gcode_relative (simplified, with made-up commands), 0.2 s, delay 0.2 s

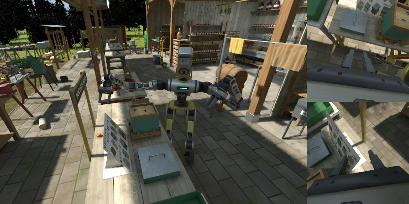R 499 -612 358, 67 0 -74, 2 -100 2, 62. L 477 190 394, 27 -54 -80, -89 -46 0, 26. Base. Camera 1467 -7 901, -87 -18 -46, -20 98 -1

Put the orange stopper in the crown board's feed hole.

T1 G91 G1 X1.3 Y-34.8 Z-33.3 A0.1 B-0.3 C-5.7 S62.5
